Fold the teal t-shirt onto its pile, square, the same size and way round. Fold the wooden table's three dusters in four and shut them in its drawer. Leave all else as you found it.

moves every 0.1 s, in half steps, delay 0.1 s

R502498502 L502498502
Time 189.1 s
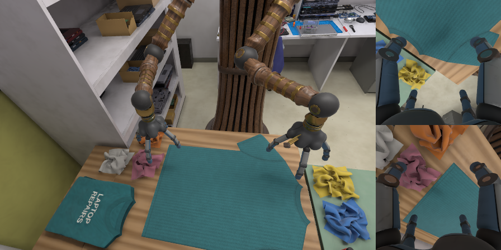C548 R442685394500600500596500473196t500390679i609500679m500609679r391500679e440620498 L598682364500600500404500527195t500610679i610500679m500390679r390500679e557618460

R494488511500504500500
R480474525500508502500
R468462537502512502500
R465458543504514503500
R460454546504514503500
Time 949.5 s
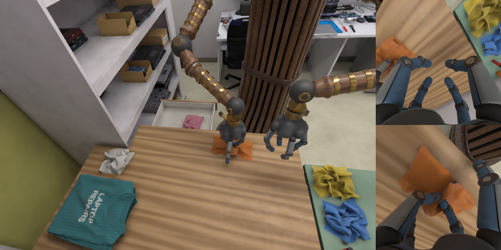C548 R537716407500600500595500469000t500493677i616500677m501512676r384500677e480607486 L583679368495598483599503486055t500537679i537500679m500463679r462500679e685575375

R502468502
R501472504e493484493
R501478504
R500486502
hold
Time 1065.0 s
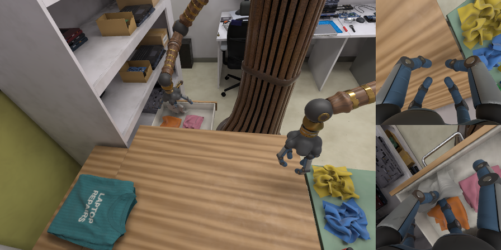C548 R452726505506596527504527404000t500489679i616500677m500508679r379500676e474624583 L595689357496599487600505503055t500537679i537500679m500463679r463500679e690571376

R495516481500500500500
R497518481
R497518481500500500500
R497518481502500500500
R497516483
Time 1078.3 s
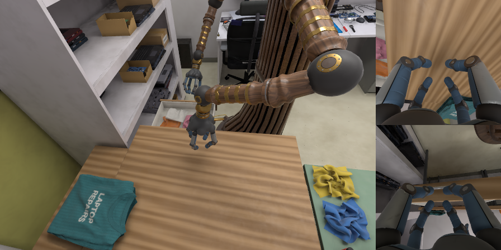C548 R480732547472571436544450425040t500470679i529500679m500530679r470500679e539611659 L495689393489599492581505441055t500537679i537500679m500463679r463500679e582571350

hold
hold
hold
R502500498
R501504496
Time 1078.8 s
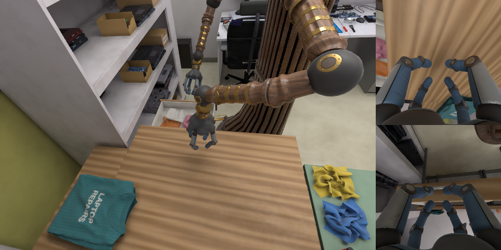C548 R480732546473571435546450427040t500470679i529500679m500530679r470500679e536611658 L495689393489599492581505441055t500537679i537500679m500463679r463500679e582571350

R499506494
R497506493
R499508494
R499508494
R499506494
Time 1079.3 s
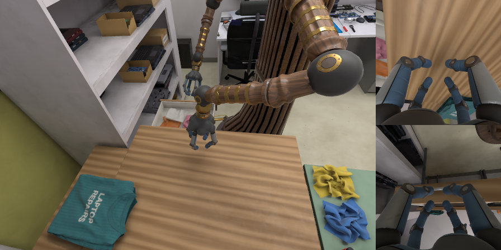C548 R480734545473571435546450427040t500470679i529500679m500530679r470500679e535612656 L495689393489599492581505441055t500537679i537500679m500463679r463500679e582571350

R499506494
R499506494
R497506493
R497506493
R499506494
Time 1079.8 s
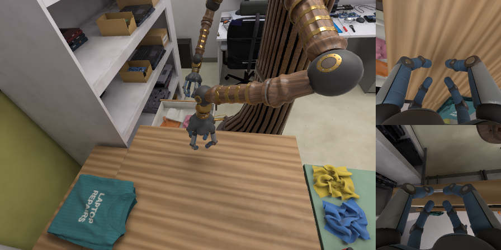C548 R479736542473571435546450427040t500470679i529500679m500530679r470500679e534614654 L495689393489599492581505441055t500537679i537500679m500463679r463500679e582571350

R499508494
R499508496
R499506496
R499506494
R499506492
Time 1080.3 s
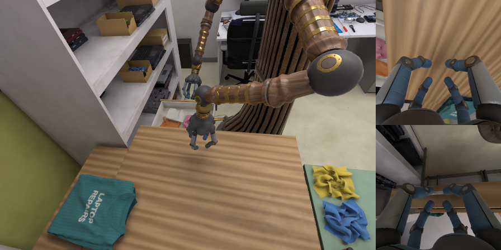C548 R478738541473571435546450427040t500470679i529500679m500530679r470500679e533616652 L495689393489599492581505441055t500537679i537500679m500463679r463500679e582571350

R499506494
R499508494
R499508494
R499506494
R499506496
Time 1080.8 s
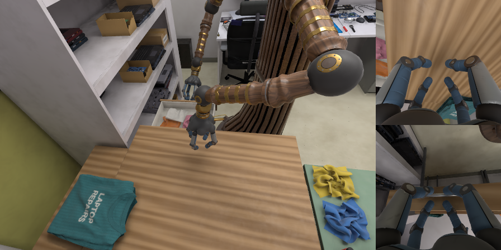C548 R477741538473571435546450427040t500470679i529500679m500530679r470500679e532618649 L495689393489599492581505441055t500537679i537500679m500463679r463500679e582571350

R499506496
R499508494
R499508494
R499506494
R499506494
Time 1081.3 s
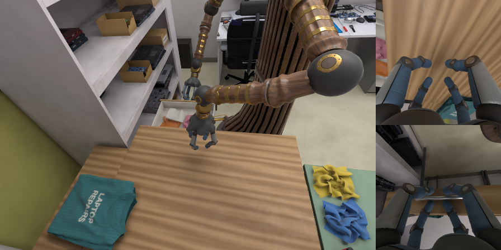C548 R476743536473571435546450427040t500470679i529500679m500530679r470500679e531619647 L495689393489599492581505441055t500537679i537500679m500463679r463500679e582571350

R497506493
hold
R500500500
hold
hold
Rt500504500i496500500m500496500r504500500
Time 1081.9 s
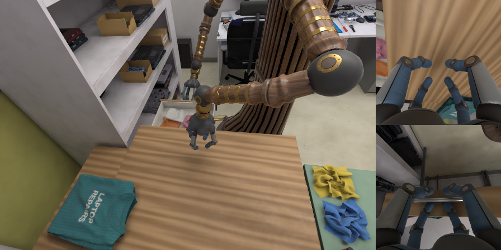C548 R476744535473571435546450427040t500470679i529500679m500530679r470500679e530620645 L495689393489599492581505441055t500537679i537500679m500463679r463500679e582571350

Rt500505500i495500500m500495500r505500500
Rt500505500i495500500m500495500r505500500
Rt500505500i495500500m500495500r505500500
Rt500505500i495500500m500495500r505500500
Rt500505500i494500500m500495500r505500500
Rt500505500i494500500m500494500r506500500
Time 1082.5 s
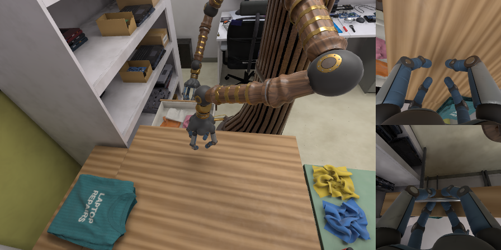C548 R476744535473571435546450427025t500478679i523500679m500523679r477500679e530620645 L495689393489599492581505441055t500537679i537500679m500463679r463500679e582571350

Rt500505500i494500500m500494500r506500500
Rt500505500i494500500m500494500r507500499
Rt500506500i494500500m500494500r508499499
Rt500506499i493500499m500494499r508499498
Rt500502499i498500499m500494499r509499498
